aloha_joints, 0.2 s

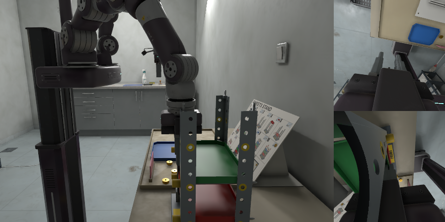R joints 43 57 22 65 1 36 47, 417 -519 213, 1 1 -100, -100 1 -1, 2. L joints 28 5 28 114 0 32 -27, 330 329 387, 0 0 -100, 1 -100 0, 34. Torso joints 927. Base. Camera 386 -1042 444, -1 98 -20, 100 0 -1
[0.486, 0.088, 0.496, 1.994, -0.002, 0.565, -0.477, 0.36, 0.751, 0.986, 0.385, 1.134, 0.017, 0.633, 0.812, 0.02, 0.927, 0.000, 0.000, 0.000]

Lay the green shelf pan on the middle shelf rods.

[0.485, 0.089, 0.496, 1.993, -0.003, 0.566, -0.476, 0.36, 0.752, 0.999, 0.387, 1.127, 0.023, 0.621, 0.805, 0.00, 0.927, 0.000, 0.000, 0.000]
